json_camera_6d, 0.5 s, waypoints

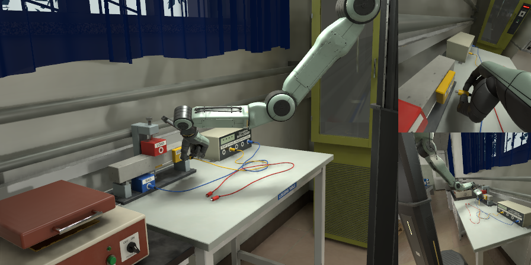R -38 111 1568, -22 87 45, 66 -21 72, 2, tips 23 40 129, 25 67 131, 8 54 75, -13 52 67. Base. Camera 1387, -6 -97 -22
{"arm": {"position": [-0.038, 0.111, 1.568], "rotation": [-0.717, -0.454, 0.529, 0.662, -0.206, 0.720], "gripper": 0.002, "thumb": [0.023, 0.040, 0.129], "index": [0.025, 0.067, 0.131], "middle": [0.008, 0.054, 0.075], "ring": [-0.013, 0.052, 0.067]}, "base": [0.000, 0.000, 0.000]}

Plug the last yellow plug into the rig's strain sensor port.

{"arm": {"position": [-0.052, 0.109, 1.580], "rotation": [-0.723, -0.424, 0.545, 0.663, -0.204, 0.721], "gripper": 0.000, "thumb": [0.024, 0.046, 0.127], "index": [0.026, 0.062, 0.128], "middle": [0.008, 0.054, 0.075], "ring": [-0.013, 0.052, 0.067]}, "base": [0.000, 0.000, 0.000]}
